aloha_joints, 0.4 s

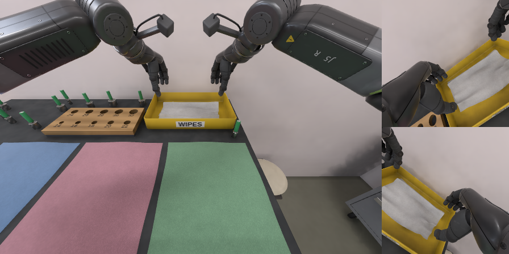R joints 132 28 -83 78 -101 75 -134, 695 -92 133, 9 11 -99, 99 14 10, 63, tips 15 8 124, 21 85 125, 4 85 125, -13 86 122, -27 89 109. L joints 135 30 -89 79 83 -71 47, 694 100 131, 8 -12 -99, -99 13 -10, 63, tips 15 -8 125, 21 -86 126, 4 -86 125, -13 -86 122, -27 -88 109. Torso joints 75. Base. Head 0 20. Camera 273 0 312, 75 0 -66, 0 -100 0
[2.356, 0.517, -1.561, 1.375, 1.444, -1.240, 0.819, 0.66, 0.015, -0.008, 0.125, 0.021, -0.086, 0.126, 0.004, -0.086, 0.125, -0.013, -0.086, 0.122, -0.027, -0.088, 0.109, 2.296, 0.491, -1.457, 1.363, -1.771, 1.305, -2.333, 0.65, 0.015, 0.008, 0.124, 0.021, 0.085, 0.125, 0.004, 0.085, 0.125, -0.013, 0.086, 0.122, -0.027, 0.089, 0.109, 0.075, 0.000, 0.000, 0.000, -0.001, 0.350]

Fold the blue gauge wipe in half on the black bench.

[2.386, 0.593, -1.545, 1.577, 1.445, -1.301, 0.943, 0.70, 0.015, -0.006, 0.125, 0.021, -0.088, 0.126, 0.004, -0.088, 0.125, -0.013, -0.089, 0.122, -0.027, -0.090, 0.109, 2.319, 0.571, -1.445, 1.571, -1.762, 1.366, -2.206, 0.70, 0.015, 0.006, 0.124, 0.021, 0.088, 0.125, 0.004, 0.088, 0.125, -0.013, 0.089, 0.122, -0.027, 0.091, 0.108, 0.075, 0.000, 0.000, 0.000, -0.001, 0.350]
